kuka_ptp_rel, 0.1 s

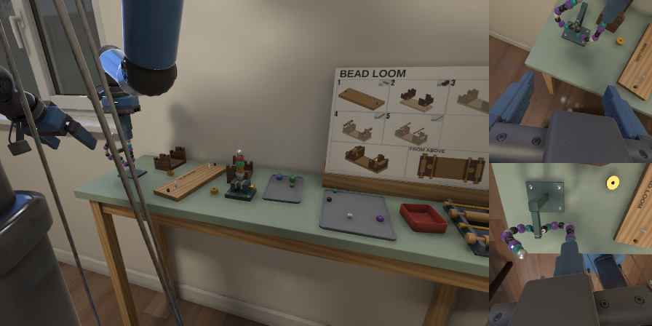R joints -30 25 76 0 -101 45, 516 39 983, 1 0 -100, -25 -97 0, 0. L joints -21 -33 130 -7 -54 11, 371 127 1008, 67 -15 -73, -22 -98 0, 94. Torso joints 831. Base. Camera -312 -246 1197, 92 -10 -37, -11 -99 -2

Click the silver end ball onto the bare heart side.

R: PTP_REL {A1 0.01, A2 0.06, A3 -0.48, A4 0.01, A5 0.41, A6 0.00}
L: PTP_REL {A1 0.09, A2 0.06, A3 -0.03, A4 0.09, A5 -0.04, A6 -0.12}
